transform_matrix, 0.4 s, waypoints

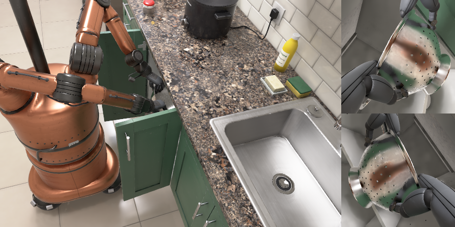R 118 468 687, -5 20 -98, -30 93 20, 0, tips 6 28 104, 17 35 102, 3 39 104, -10 45 102. L -17 499 686, 9 12 -99, -60 -78 -15, 0, tips 8 -27 105, 17 -35 102, 4 -40 103, -10 -47 102. Camera 934 151 1735, -58 27 -77, 32 94 9
right matrix: -0.952 -0.302 -0.049 0.118 -0.305 0.932 0.196 0.468 -0.013 0.202 -0.979 0.687; gripper: 0.000; thumb: 0.006 0.028 0.104; index: 0.017 0.035 0.102; middle: 0.003 0.039 0.104; ring: -0.010 0.045 0.102
left matrix: 0.792 -0.604 0.090 -0.017 -0.611 -0.783 0.121 0.499 -0.002 -0.150 -0.989 0.686; gripper: 0.000; thumb: 0.008 -0.027 0.105; index: 0.017 -0.035 0.102; middle: 0.004 -0.040 0.103; ring: -0.010 -0.047 0.102

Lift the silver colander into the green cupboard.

right matrix: -0.954 -0.295 -0.050 0.115 -0.298 0.926 0.230 0.483 -0.021 0.235 -0.972 0.682; thumb: 0.015 0.059 0.090; index: 0.016 0.024 0.095; middle: 0.004 0.029 0.097; ring: -0.010 0.042 0.100
left matrix: 0.794 -0.601 0.088 -0.023 -0.607 -0.780 0.152 0.515 -0.023 -0.174 -0.985 0.681; thumb: 0.016 -0.059 0.089; index: 0.016 -0.024 0.095; middle: 0.004 -0.031 0.097; ring: -0.010 -0.043 0.100
